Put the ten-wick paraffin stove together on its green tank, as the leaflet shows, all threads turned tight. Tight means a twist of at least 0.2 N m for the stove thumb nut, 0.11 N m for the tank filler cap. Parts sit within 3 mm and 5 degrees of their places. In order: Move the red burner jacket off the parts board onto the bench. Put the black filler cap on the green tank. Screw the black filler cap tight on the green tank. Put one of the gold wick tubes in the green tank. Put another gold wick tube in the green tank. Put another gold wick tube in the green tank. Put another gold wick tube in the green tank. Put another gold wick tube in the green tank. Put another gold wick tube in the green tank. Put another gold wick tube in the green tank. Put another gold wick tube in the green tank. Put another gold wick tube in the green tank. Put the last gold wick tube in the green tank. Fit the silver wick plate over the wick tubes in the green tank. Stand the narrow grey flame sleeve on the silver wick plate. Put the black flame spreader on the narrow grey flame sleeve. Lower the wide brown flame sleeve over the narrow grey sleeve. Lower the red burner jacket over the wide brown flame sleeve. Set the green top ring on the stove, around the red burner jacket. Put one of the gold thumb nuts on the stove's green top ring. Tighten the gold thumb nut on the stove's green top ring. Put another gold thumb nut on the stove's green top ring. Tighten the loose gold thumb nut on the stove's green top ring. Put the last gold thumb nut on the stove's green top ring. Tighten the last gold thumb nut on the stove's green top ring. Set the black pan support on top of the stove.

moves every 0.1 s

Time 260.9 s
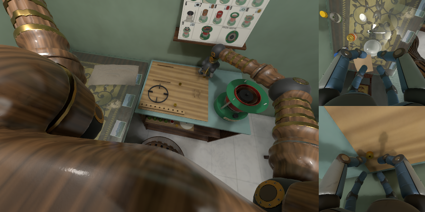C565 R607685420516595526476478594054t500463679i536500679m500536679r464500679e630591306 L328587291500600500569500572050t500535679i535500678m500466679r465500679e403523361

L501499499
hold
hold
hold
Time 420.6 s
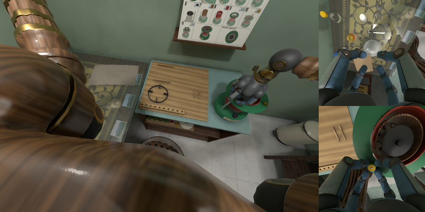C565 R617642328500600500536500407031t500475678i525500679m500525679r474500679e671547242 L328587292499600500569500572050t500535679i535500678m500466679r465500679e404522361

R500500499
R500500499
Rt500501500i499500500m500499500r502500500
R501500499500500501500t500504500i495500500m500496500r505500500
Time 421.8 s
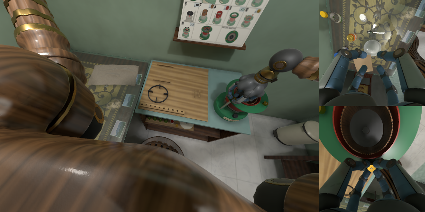C565 R617642328500600500440500420018t500480678i518500678m501518678r480502679e671546242 L328587292499600500569500572050t500535679i535500678m500466679r465500679e404522361

R501499499500546499500e499496503
R501499499500546499500t500522486i467500477
R501499499500546500500e499499503
R501499499500546500500
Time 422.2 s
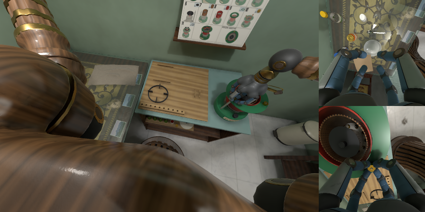C565 R617642328500600500402500478018t500481678i518500678m501518678r481502679e671545243 L328587292499600500569500572050t500535679i535500678m500466679r465500679e404522361

R501499499500546500500e499499503
R501499499500546500500
R501499499500546500500e499496502
R502499499500546500500
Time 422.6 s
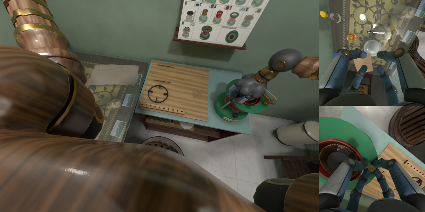C565 R617642328500600500408500539018t500481678i518500678m501518678r481502678e670544243 L328587292499600500569500572050t500535679i535500678m500466679r465500679e404522361

R502499499500546500500
R502499499500546500500e499499503
R502499498500546500500i467501477m498468477r534498476
R502499498500547500500e499497502
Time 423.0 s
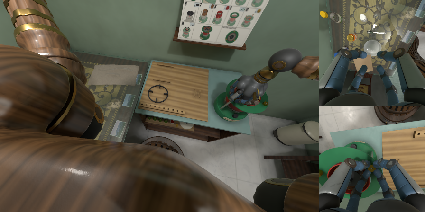C565 R617642328500600500463500593018t500481678i518500678m501518678r481502678e670544243 L328587292499600500569500572050t500535679i535500678m500466679r465500679e404522361

R502499498500547500500
R502499498500546500500e499498502
R502499498500546500500
R502499498500546500500e499498502
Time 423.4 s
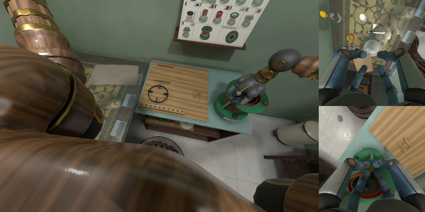C565 R617643328500600500524500597018t500481678i518500678m501518678r481502678e670543243 L328587292499600500569500572050t500535679i535500678m500466679r465500679e404522361

R502499498500546500500
R501499498500546500500e499497502
R501499498500535500500t500522486i466502477m498468478
R501499497500517500500
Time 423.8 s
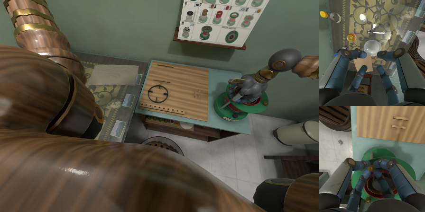C565 R617643328500600500579500561018t500481678i518500678m501518678r481502678e670542244 L328587292499600500569500572050t500535679i535500678m500466679r465500679e404522361

hold
hold
R501499498500514500500e499497502
R501499498500526500500
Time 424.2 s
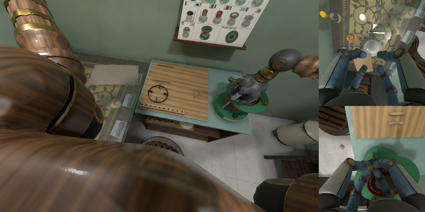C565 R617643328500600500585500552018t500481678i518500678m501518678r481502678e670541244 L328587292499600500569500572050t500535679i535500678m500466679r465500679e404522361

R501499498500519500500
hold
hold
R501499497500514500500
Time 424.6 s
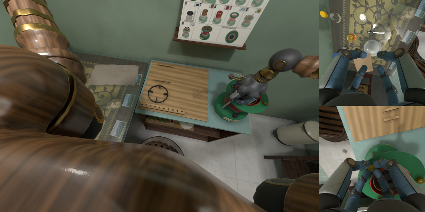C565 R617643328500600500594500534018t500481678i518500678m501518678r481502678e670541244 L328587292499600500569500572050t500535679i535500678m500466679r465500679e404522361

R501499497500526500500e499496501
R501499498500519500500
hold
hold
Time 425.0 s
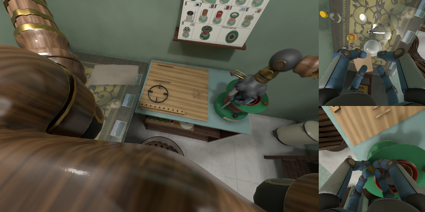C565 R617642328500600500599500512018t500481678i518500678m501518678r481502678e669540244 L328587292499600500569500572050t500535679i535500678m500466679r465500679e404522361

R501499498500514500500
R501499498500527500500
R501499498500520500500
hold
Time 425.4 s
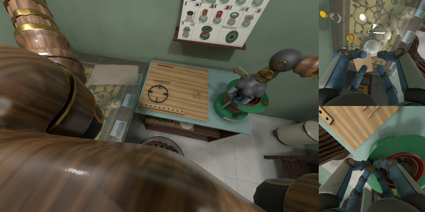C565 R617642328500600500599500486018t500481678i518500678m501518678r481502678e669540244 L328587292499600500569500572050t500535679i535500678m500466679r465500679e404522361

hold
R500499498500514500500e499497502
R500499498500527500500i466503476m498469479r534499477
R501499498500520500500
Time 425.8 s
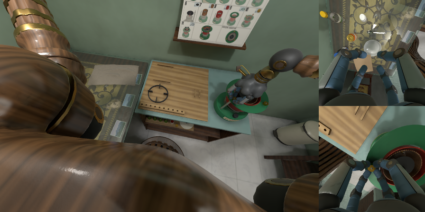C565 R617642328500600500594500467018t500481678i518500678m502518678r481503678e669539244 L328587292499600500569500572050t500535679i535500678m500466679r465500679e404522361

hold
hold
R501499498500514500500
R501499498500527500500i466505476m495469479r534496477e499496502
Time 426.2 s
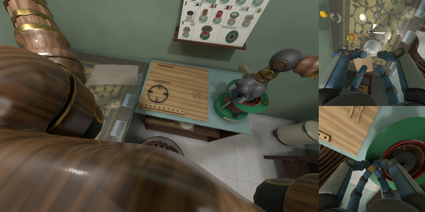C565 R617642328500600500586500448018t500481678i518498678m504518678r481506678e669539244 L328587292499600500569500572050t500535679i535500678m500466679r465500679e404522361

R501499498500520500500
Rt500523485i466507476m492470479r534492477
hold
Rm490470479r534490476
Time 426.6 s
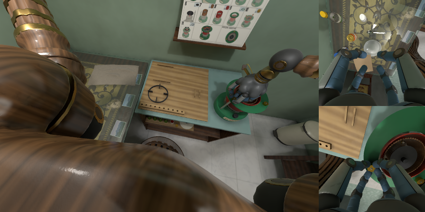C565 R617643328500600500579500439017t500481678i517500678m505517677r481507678e669538244 L328587292499600500569500572050t500535679i535500678m500466679r465500679e404522361

Rt500518489i474503483m493477485r526492483
Rt500506497i491501495m497492496r510497495
Rt500499500i500499500m500501500r500501500
Rt500499500i501500500m500501500r499500500
R500499498t500499500i501500500m500502500r498500500
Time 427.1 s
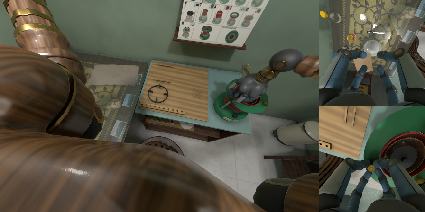C565 R617642328500600500579500439021t500478678i520499679m505519678r479507679e669538244 L328587292499600500569500572050t500535679i535500678m500466679r465500679e404522361

hold
Rt500500499i500501499
hold
R500499498i499501499
R500494498
R500489499i498500499
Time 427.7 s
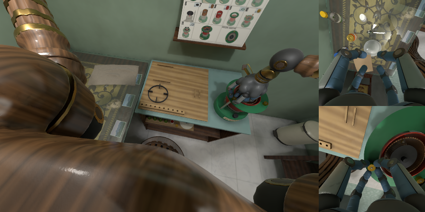C565 R617641328500600500579500439023t500477678i521500678m505521678r478507679e669538243 L328587292499600500569500572050t500535679i535500678m500466679r465500679e404522361

R500488499
R500490499i502500500m498502500r498498500
R501494498t500500501i503500501m496502500r498496500
Rt500499501m496503501r498495500
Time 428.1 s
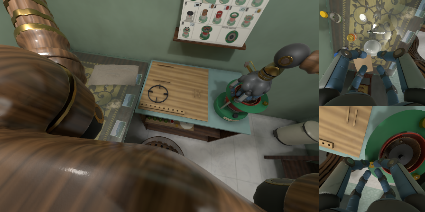C565 R617637328500600500579500439024t500478678i521499678m503522678r477505679e669535243 L328587292499600500569500572050t500535679i535500678m500466679r465500679e404522361

Ri502500501r499496500
Rr500497500
R499499500t500497500i504500500m499503500r497498500
R494496502500496500500t500491500i509500500m499509500r492499500
